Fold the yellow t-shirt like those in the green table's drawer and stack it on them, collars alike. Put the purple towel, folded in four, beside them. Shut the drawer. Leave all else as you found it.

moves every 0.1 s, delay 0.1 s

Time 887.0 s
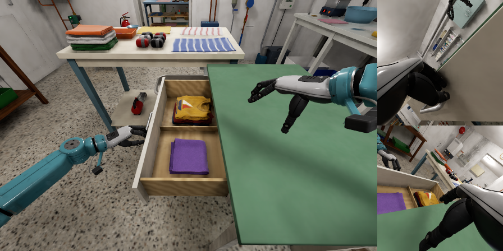C546 R552561326486597522446474580096t515488623i521602626m504606626e629535253 L455615348558572538439569461012t515467625i521441625m504439625e386586257 E500546

L526500500i501495501
L525500500
L525500500
L526500499i501494502
L526500499e506499510
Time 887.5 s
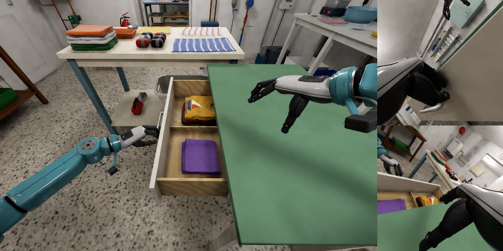C546 R552561326486597522446474580096t515488623i521602626m504606626e629535254 L468615347558572538439569461012t515467625i521440625m504439625e390587261 E500546

L526500499
L525500500i500495501
L525500500
L525500500
L525500499i500494501
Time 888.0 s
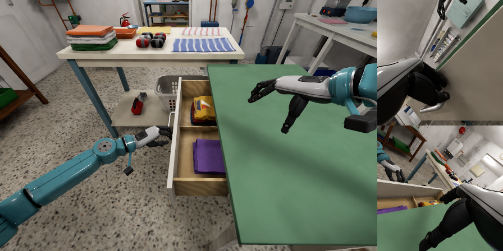C546 R552561326486597522446474580096t515488623i521602626m504606626e629535254 L480615347558572538439569461012t515467625i521440626m504439625e394587266 E500546

L525500499
L525500500
L525500500
L524499500i501495501
L523500500
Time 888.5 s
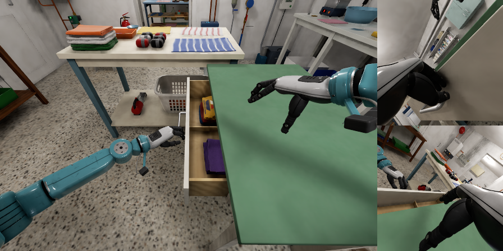C546 R552561326486597522446474580096t515488623i521602626m504606626e629535254 L493615347558572538439569461012t515467625i521440625m504439625e399586273 E500546

L521500500
L520500500
L519500500
L519500500
L518499500
